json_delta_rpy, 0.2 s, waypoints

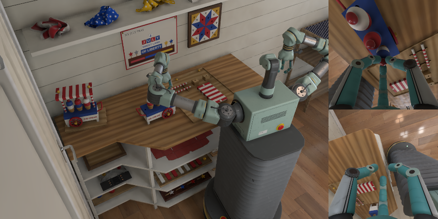R 306 -334 278, 0 0 -100, -79 62 0, 28, tips 0 -22 147, 19 11 147, -19 11 146. L 509 382 188, 0 0 -100, 99 14 0, 13, tips 0 14 146, 13 -7 146, -12 -8 145. Base. Camera -891 834 1395, 70 -22 -68, -34 -94 -4

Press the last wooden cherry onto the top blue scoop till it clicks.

{"right": {"position": {"x": -1.5, "y": -0.5, "z": 0.3}, "rotation": {"roll": 0.0, "pitch": -0.1, "yaw": 0.0}, "thumb": {"thumb_x": 0.0, "thumb_y": 0.5, "thumb_z": 0.0}, "index": {"index_x": 0.0, "index_y": 0.1, "index_z": 0.1}, "middle": {"middle_x": 0.7, "middle_y": 0.1, "middle_z": -0.1}}, "left": {"position": {"x": -0.4, "y": 0.0, "z": 3.7}, "rotation": {"roll": 0.0, "pitch": -0.1, "yaw": 0.0}, "grip": 0.00, "thumb": {"thumb_x": 0.0, "thumb_y": -11.6, "thumb_z": -6.2}, "index": {"index_x": -15.5, "index_y": 8.5, "index_z": -9.0}, "middle": {"middle_x": 14.6, "middle_y": 9.1, "middle_z": -8.7}}, "base": {"forward": -0.1, "left": 0.0, "turn_left": 0.0}}
